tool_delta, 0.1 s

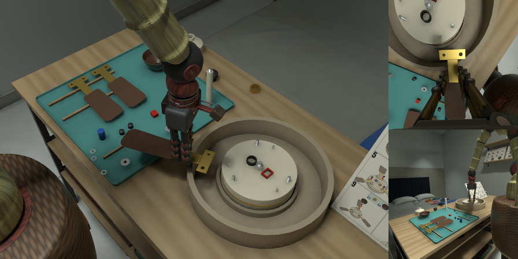R -31 744 603, -1 100 1, -36 1 -93, 27. Base. Camera 868, -1 74 67, 100 1 0

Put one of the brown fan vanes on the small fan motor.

R552513497499501455473 B500500500
